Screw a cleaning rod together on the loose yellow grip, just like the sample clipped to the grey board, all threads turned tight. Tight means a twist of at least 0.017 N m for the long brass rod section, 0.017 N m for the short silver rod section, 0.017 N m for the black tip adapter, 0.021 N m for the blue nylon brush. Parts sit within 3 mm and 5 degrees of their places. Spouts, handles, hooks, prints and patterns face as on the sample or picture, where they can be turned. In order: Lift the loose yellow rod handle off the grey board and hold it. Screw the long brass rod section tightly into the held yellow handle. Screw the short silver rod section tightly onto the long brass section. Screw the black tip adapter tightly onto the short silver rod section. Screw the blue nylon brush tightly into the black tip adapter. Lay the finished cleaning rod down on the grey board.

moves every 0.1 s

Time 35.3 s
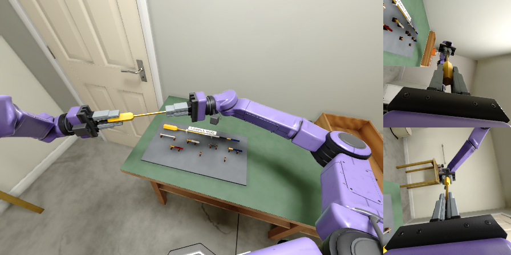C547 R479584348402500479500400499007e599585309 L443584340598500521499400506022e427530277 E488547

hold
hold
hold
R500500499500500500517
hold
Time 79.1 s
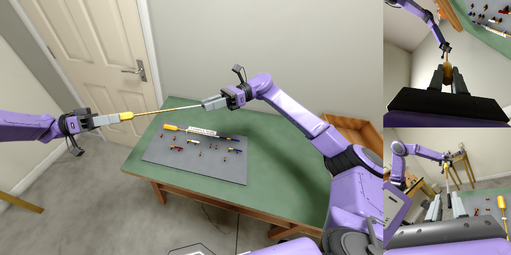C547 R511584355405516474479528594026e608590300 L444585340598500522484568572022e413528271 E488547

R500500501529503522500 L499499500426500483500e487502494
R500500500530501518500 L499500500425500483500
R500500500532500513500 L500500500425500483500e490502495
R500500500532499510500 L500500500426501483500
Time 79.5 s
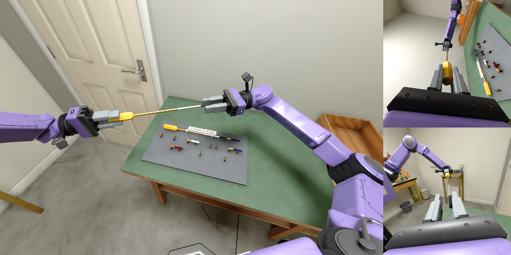C547 R511584355402501479479489597026e610595297 L443584340598500522501600493022e409528268 E488547

R500500500533500508500e500500500 L500499500426500483500e491502496
R500500500533500507500 L500499500426500483500
R500500500533500507500 L500499499425500483500e492501496
R500500499533500507500 L500500499425500483500
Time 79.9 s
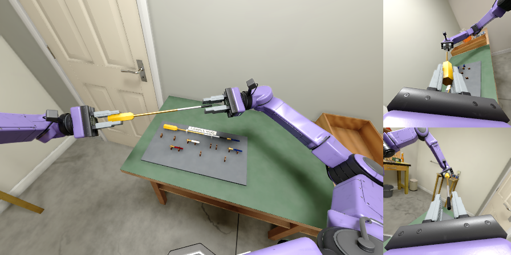C547 R511584355402500479481451585026e610595297 L443585340598500521517557420022e406529267 E488547

R500500499532500507500 L500500499425500483500e493502497
R500500500533500507500 L500500500425500483500
R500500500533500507500 L500499500426500483500e494502497
R500499500532500507500 L500499500426500483500
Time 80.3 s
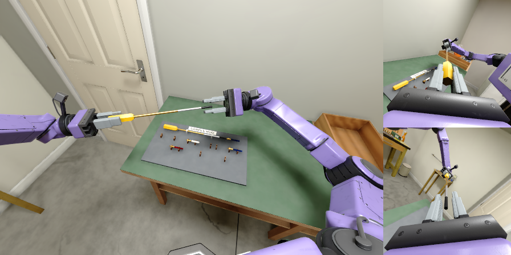C547 R511585355402500479487421560026e609597297 L443585340598500521520472406022e403530266 E488547

R500500499529500506500 L500499500425500483500e495502497
R500500499526499505500 L500499499425500483500
R500500500519500504500 L500499499425500483500e496501497
R500500500513500503500 L500499500430500484500
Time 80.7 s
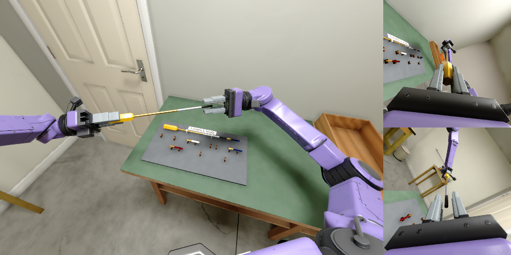C547 R511585355402500479493406533026e609599297 L443584340598500522508407463022e401531265 E488547

L500500500450500489500
R500499500503500500500 L500500500473500494500
R500499500501500500500
hold
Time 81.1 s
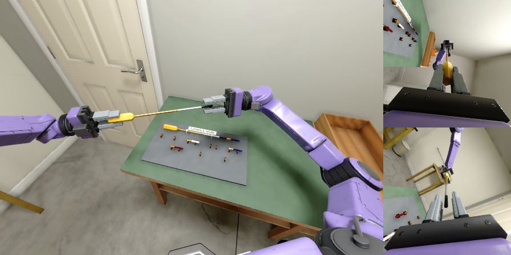C547 R511584355402500479494404527026e609599297 L443585340598500522499400507022e400531264 E488547

hold
hold
R500500499500500500474
hold
hold
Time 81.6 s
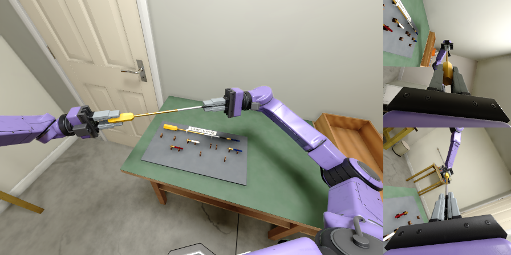C547 R511584355402500479494404527007e609599296 L443585340598500522498400507022e400531264 E488547

R500500500
hold
hold
R500500499476500495500 L500499500524500505500
R500499499451500490500e505486502 L500499500548501510500
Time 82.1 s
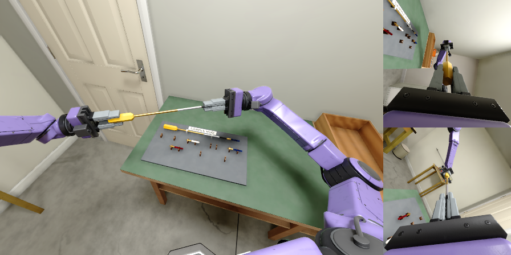C547 R511585355402500479492408539007e609599296 L443585340598500522501400494022e400531264 E488547

R500499499432500486500 L500499499567500515500
R500499500427500485500 L500500499573500516500e505498502
R500500500426500484500 L500500499574500516500
R500500500425500484500 L500500500575500517500e507497504
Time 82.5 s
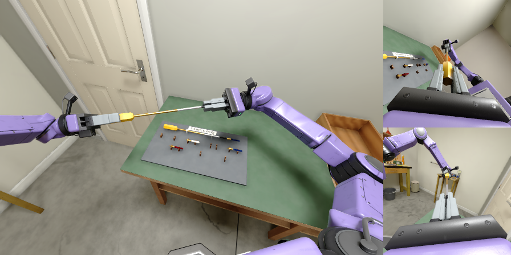C547 R511584355402501479479471593007e611593297 L443584340598499521517439422022e401531265 E488547

R500499500425500484500 L500500500575500517500
R500499500425500485500 L500500500575500517500e508496503
R500499499425500485500 L500500500574500517500
R500499499425500485500e502493501 L500500500574499517500e509496503
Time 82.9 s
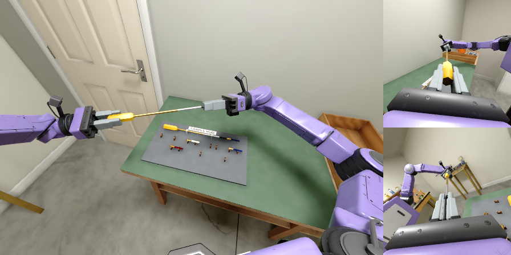C547 R511585355402500478483557580007e612589298 L443584340598499521520524405022e402531266 E488547

R500499499425500484500 L500500500575499517500
R500499499425500484500 L500501500575499517500e510496504
R500499499425500484500 L500500501575498516500
R500499499425500485500 L500500501575498516500e511495504
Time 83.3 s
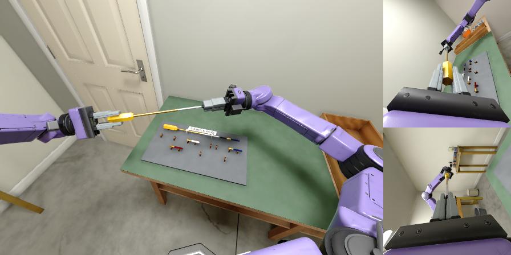C547 R511584355402500479499600507007e612586298 L444584340598499520509591460022e404530267 E488547

R500500499425500485500 L500500501575498516500
R500500499425499485500 L500499501575498516500e513495504
R500500499425499484500 L500499501575498516500
R500500499425499484500 L500499501575498516500e513495504
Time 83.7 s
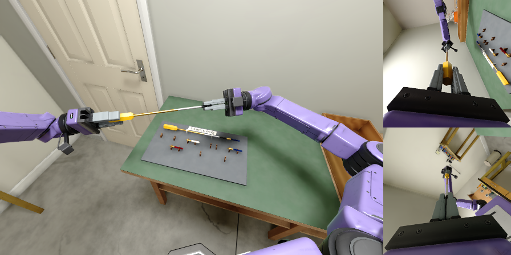C547 R510584355402500478516567428007e613583298 L444584340598500520491589544022e408529268 E488547

R499500499425499484500 L500499501575498515500
R499500499426500484500 L500499501575498515500e513497505
R499500499426499484500 L500500500575498515500
R500500499426499484500e500494501 L500499500575499515500e515498506
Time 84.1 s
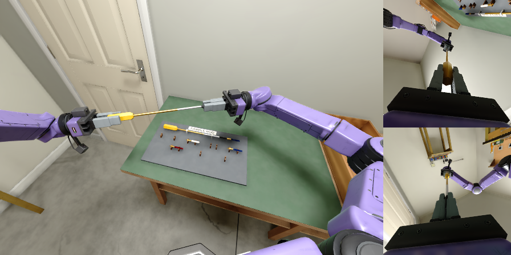C547 R510584355402499479521485403007e613579298 L443584340598501521480520596022e412528270 E488547

R500500499425499484500e499499501 L500499500575499515500
R500500499425500484500 L500499501575499515500
R500500500425500484500 L500500500575500515500e514500507
R500500500427500484500e500494500 L500499500574500515500
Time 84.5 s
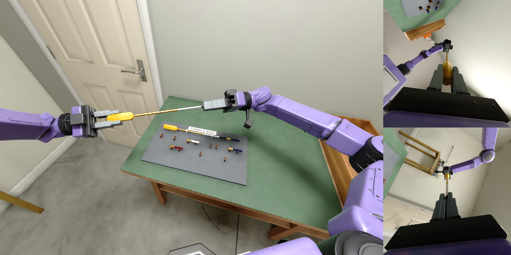C547 R510584355402500479511413451007e613578298 L443585340598501521484436575022e416528272 E488547

R499500500435499486500 L500499500565500513500
R500500500445500488500 L500500500555500511500
R500500500452500490500 L500500500548500509500e519503509
R500500499464500492500 L501500499536500507500e526505512
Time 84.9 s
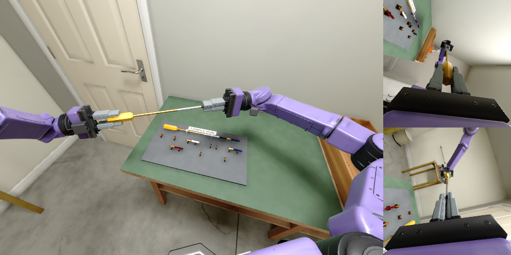C547 R510585355402500479497401514007e613576299 L443585340598500522495402521022e421528275 E488547

R500500500479500496500 L501500499522500504500
hold
R500499500498500500500
hold
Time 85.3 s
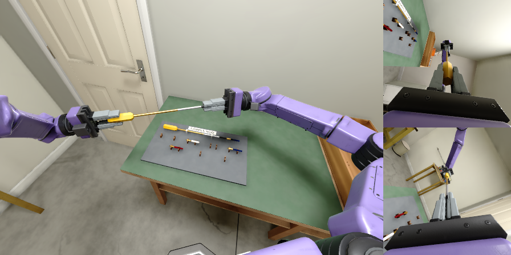C547 R510584355402500479494404527007e612575299 L443584340598500522498400508022e426529277 E488547

hold
R500500499500500500517
hold
R500500500
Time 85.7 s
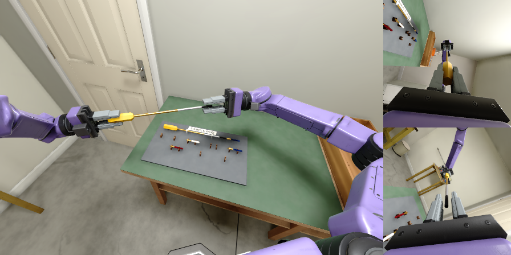C547 R510584355402500479494404527024e613575299 L443585340598500522498400508022e426529277 E488547

hold
hold
hold
hold
R500500499504500501500 L500499500496500498500
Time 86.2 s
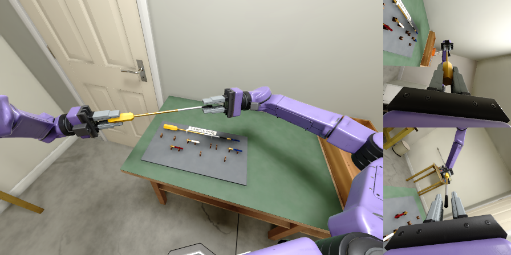C547 R510584355402500479494404527024e613575299 L443585340598500522498400508022e426529277 E488547

R500500499524500505500 L500499500476500494500
R500500499548500510500 L500499500453500489500e490498495
R500500500566500514500 L499499499435500485500
R500499500573500515500 L500499499428500484500e485497493
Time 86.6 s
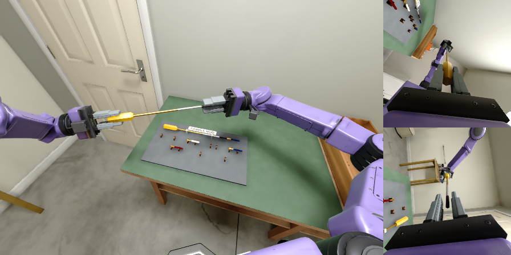C547 R510584355402500479504401484024e613576298 L443584340598500522489413549022e424529276 E488547

R500499500574500516500 L500499500426501483500
R500499500575500516500 L500499500426501483500e484498493
R500500500575500516500 L499500500425500483500
R500500500571500515500 L500500500429500485500e487499493
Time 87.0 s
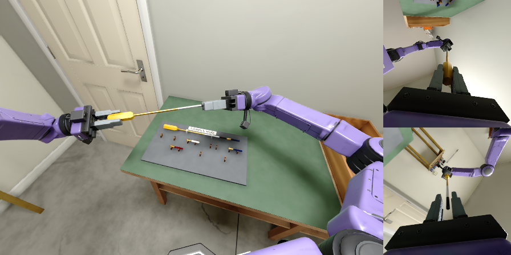C547 R510584355402499478519451415024e613580298 L443585340598500522479485596022e418528273 E488547

R500500499550500510500 L500500499450500489500
R500500499527500506500 L500499499473500494500
L500499499491500497500
L500499500
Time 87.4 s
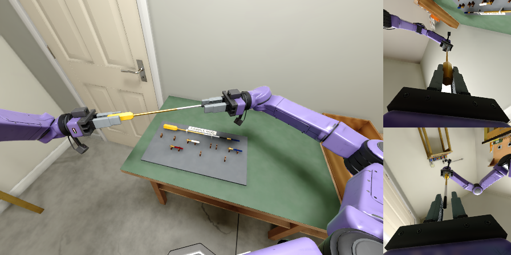C547 R510584355402500478522495403024e613581298 L443584340598500522479530593022e415528272 E488547

hold
hold
R500500500500500500476
hold
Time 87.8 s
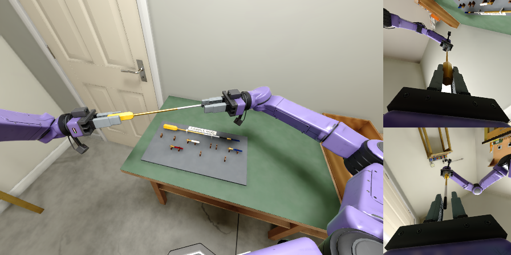C547 R510584355402499478522495403015e613581298 L443584340598500522479530593022e415528272 E488547

hold
hold
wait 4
R500499498
hold
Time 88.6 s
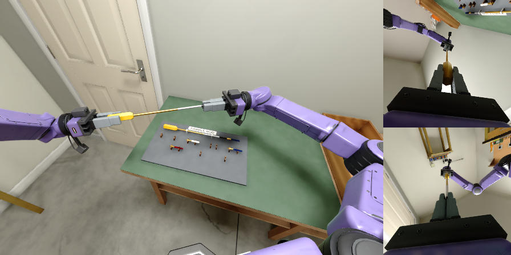C547 R510584355402499479521495402007e613581298 L443584340598500521480530593022e415528272 E488547

hold
hold
hold
R500500500476500495500 L500499501525499505500e507499502
R500500500452500490500 L500499501549498510500
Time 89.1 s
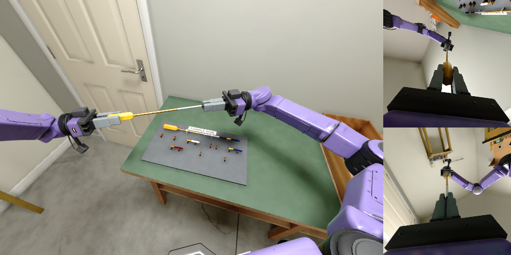C547 R510584355402499479521490403007e613581298 L443584340598500521480525595022e415528272 E488547

R500500499433499486500 L500500500568498514500e516499506
R500500499428499485500 L500500500573499515500
R500500499427499484500 L500500500574499515500e518501508
R500500500427500484500e500493500 L500499500575500515500
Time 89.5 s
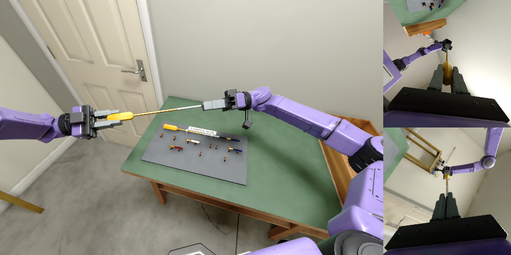C547 R510584354402500479513421441007e613578298 L443584340598500522482445582022e420528274 E488547

R500499500426500484500 L500499500576500516500
R500500500430500485500 L501499499572500515500
R500500500450500490500 L501499499552500510500
R500500500473500494500
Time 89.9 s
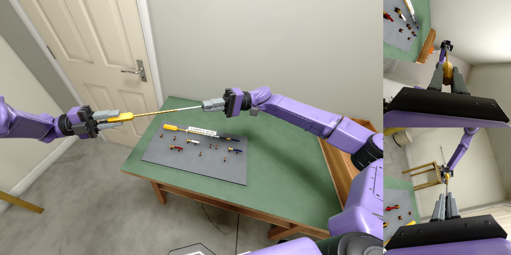C547 R510584354402500478497401515007e613575299 L443585340598500522496401516022e425529276 E488547

L500500500510501501500
hold
hold
hold
hold
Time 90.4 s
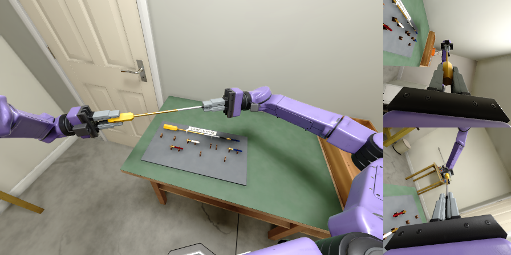C547 R510584355402500479495403523007e613575299 L443585340598500522498400508022e426529277 E488547

L500499499
L500499498
hold
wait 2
R500500500500500500517
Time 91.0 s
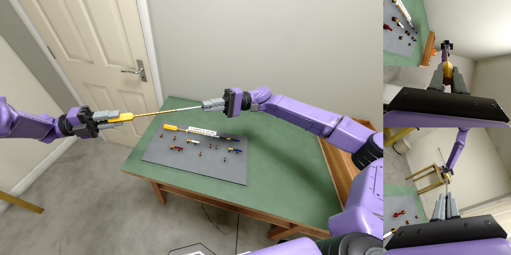C547 R510584355402500478495403523007e613575299 L443585340598500522498400508022e426529277 E488547

hold
hold
L500499500
hold
hold
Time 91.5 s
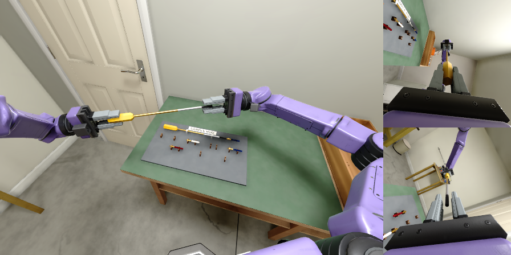C547 R510585355402500478495403523024e613575299 L443584340598500521498400508022e425529277 E488547

R502499500515500503500 L500499500476500495500e499499498
R506500501531500507500 L500500500451500489500
R512500502548500511500 L500500500432500485500
R518500503559500513500 L500499500427500484500e484496492
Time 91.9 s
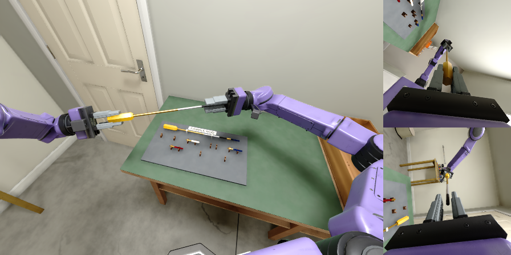C547 R513584355402500478503401486024e613576298 L444584340598500521487420558022e423529275 E488547

R524500504565500514500 L500499499426500484500
R531501506567500514500 L500499499426500484500e486497493
R535506506568500513500 L500500499426500483500
R536513505569500512500 L500499500426500483500e485500493
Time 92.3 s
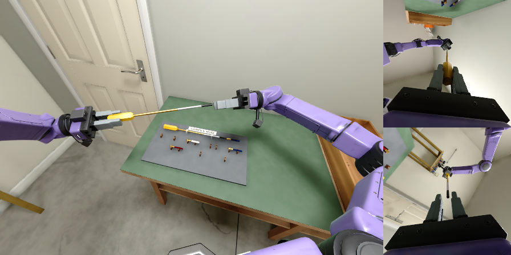C547 R523586357402500479517441421024e615578295 L443585340598500522478496597022e418528273 E488547

R532523503570500509500 L500499500425500483500
R527531500570500505500 L500499500425500483500e487500493
R523536499571499501500 L500499500425500483500
R520539498571498498500 L500500499426500483500e488501494
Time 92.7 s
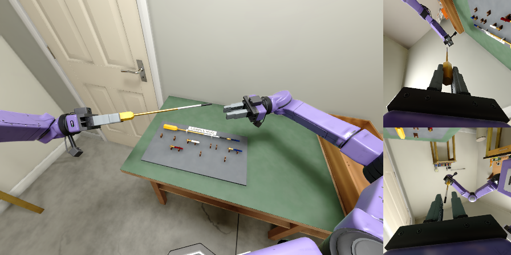C547 R532596358402511483519519404024e619580291 L444584340598500522485576564022e413528270 E488547

R519541497572496494500 L499500499426501483500
R518543497571493491500 L500500499426501483500e489502495
R519542498571490488500 L499499500425500483500
R519543498570487485500 L500499500425500483500e491501495
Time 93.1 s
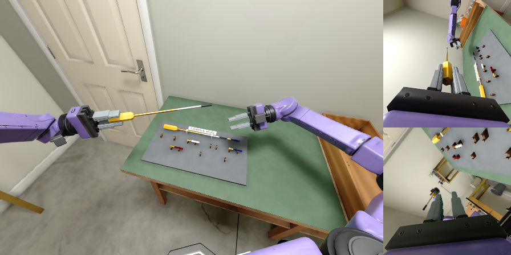C547 R538610357405531492531581451024e623580285 L443584340598500522504598482022e409528268 E488547

R520542498569483483500 L500499500425500483500
R519543498568480481500 L500499500426500483500e492502496
R518542499566476479500 L500500500426500483500
R516542500563473478500 L500500500426500483500e493502496
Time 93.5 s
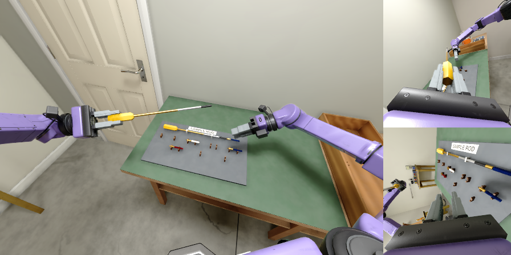C547 R545625357415552505551581530024e626579280 L444584340598500521519548414022e406529267 E488547

R513541500560469477500 L500500499425500483500
R509539500557467477500 L500499499425500483500e494501496
R506535501550467479500 L500499500425500483500
R504529501542470481500 L500499500426500483500e494502497
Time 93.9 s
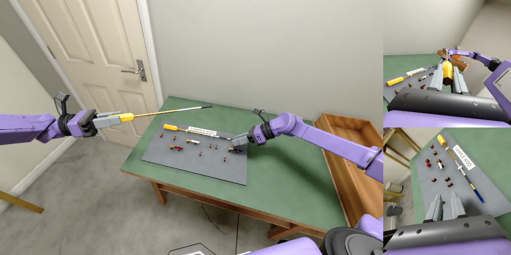C547 R548638357427566514542528586024e627579278 L444584340598500521520461410022e403530266 E488547

R502524501531476485500 L499500500426500483500
R501519500522483489500 L499500500425500483500e495501497
R500513500513490494500 L500499500425500483500
R500508500 L500499500429500484500
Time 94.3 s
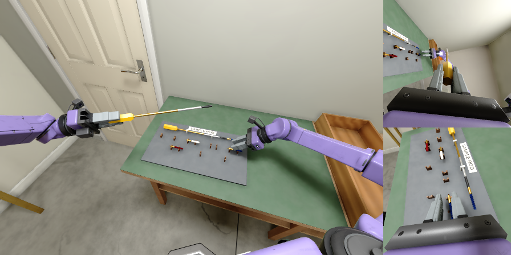C547 R548644357432571518526501597024e626580278 L444584340598500522506404473022e401531265 E488547

R500504500502498499500 L500499499450500489500
L500500499473500494500
hold
hold
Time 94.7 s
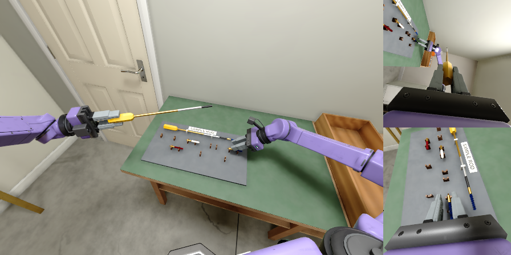C547 R548645357432571518525500597024e626580278 L444585340598500522498400507022e400531264 E488547

L500499500
hold
R500503500
R501508500
R501514500 L500500500500500499500
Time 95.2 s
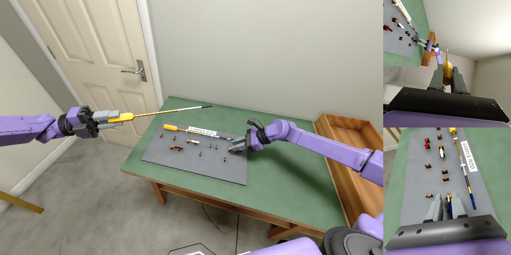C547 R548646357432571518525500597024e626580279 L443584340598500522499400507022e399531264 E488547

R501517501
R501517501
R501513501
R501508500 L500499499
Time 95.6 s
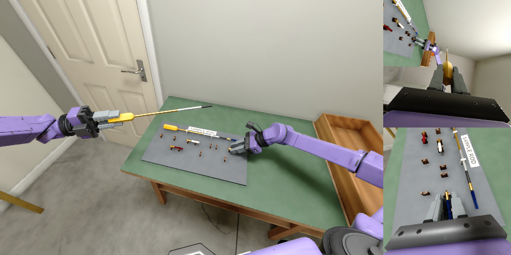C547 R549652357432571517525500597024e625582280 L443585340598500522498400507022e399531264 E488547

hold
hold
hold
hold
R500500500500500500476
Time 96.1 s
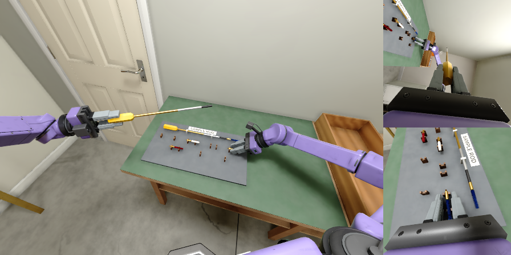C547 R549652357432571518525500597024e625582280 L444584340598500522498400507022e399531264 E488547

hold
hold
hold
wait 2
R500493500
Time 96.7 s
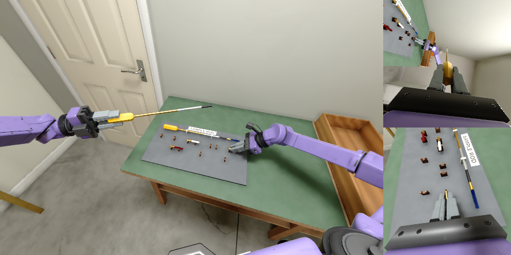C547 R549652357432571517525500597007e625582280 L444584340598500522498400507022e399531264 E488547

R500484500
R499468500
R497453500501499500500
R493438501502495500500
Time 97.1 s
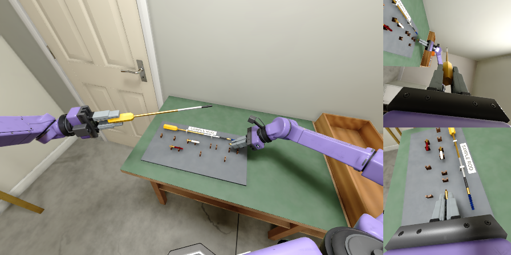C547 R548641358432571518524499597007e626580278 L444584340598500522498400507022e399531264 E488547

R487428502504491500500
R483424503507487499500e497495507
R479422504509484499500e494497513 Le503499501
R478422504510483499500
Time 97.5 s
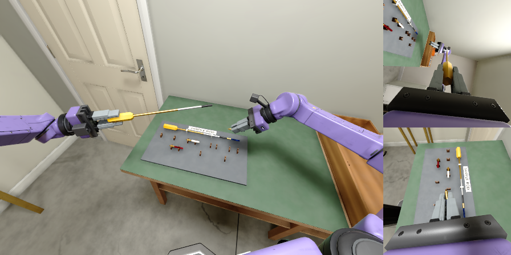C547 R543615359430571513509491599007e626577279 L444584340598500522498400507022e400531264 E488547

R478422504510482500500
R478426503510482500500
R476432502510482501500
R472448499509484501500
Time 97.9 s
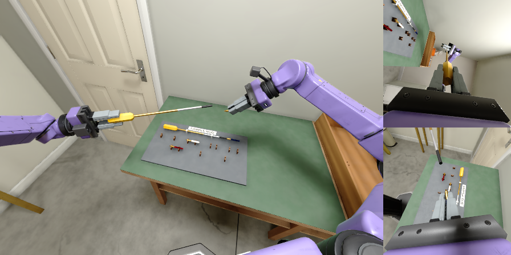C547 R535591360428569506489479597007e621574288 L444584340598500522498400507022e400531264 E488547

R469466497507487501500
R472483495504491501500
R479493496
R488498497
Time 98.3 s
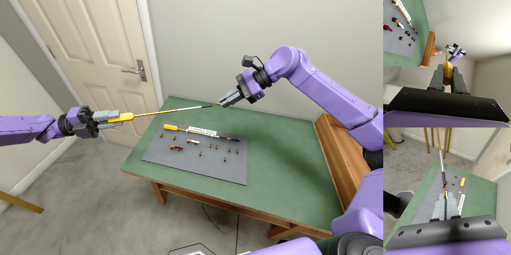C547 R526584358427569502479475594007e617573294 L444584340598500522498400507022e400531264 E488547

hold
R499500499501500500500
hold
R500500500
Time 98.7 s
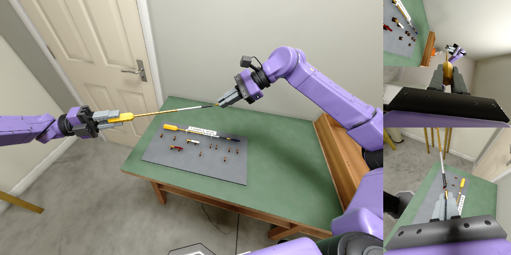C547 R525584358427569503479474594007e616573295 L444584340598500522498400507022e400531264 E488547

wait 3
R500500500
hold
hold
R498501499
R496501498
R493501497
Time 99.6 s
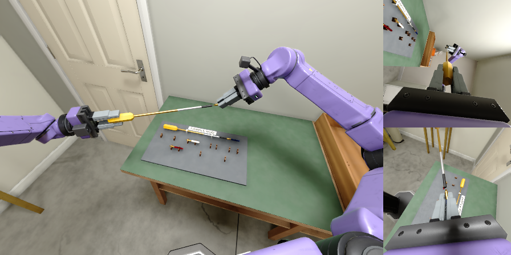C547 R525585358427569503479474594007e616573295 L444584340598500522498400507022e400531264 E488547

R493500498
R493500498
R494500499
hold
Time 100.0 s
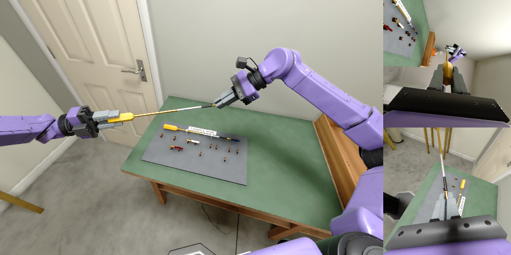C547 R522585358427569503479474594007e615573296 L443584340598500522498400507022e400531264 E488547

hold
hold
R499500499495500499500 L501499500524501504500
R499500499490500498500 L501499500549501510500e502500502
